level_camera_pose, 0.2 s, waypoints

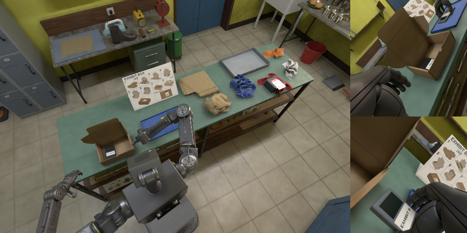R -257 1237 597, -1 100 0, -38 -1 93, 43, tips 12 12 105, 18 68 105, 3 68 105, -10 68 102, -23 64 92. L -591 1154 273, 0 100 9, -4 9 -100, 61, tips 12 -3 104, 18 -77 105, 3 -76 105, -10 -77 102, -23 -79 90. Base. Camera 2177, -1 85 53, 100 1 0
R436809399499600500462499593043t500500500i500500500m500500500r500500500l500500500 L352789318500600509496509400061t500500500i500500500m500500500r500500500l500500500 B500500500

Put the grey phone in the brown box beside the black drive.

R416807386500600500461500592028t501527493i499486498m500493499r500497500 L352788318500600509496509400061
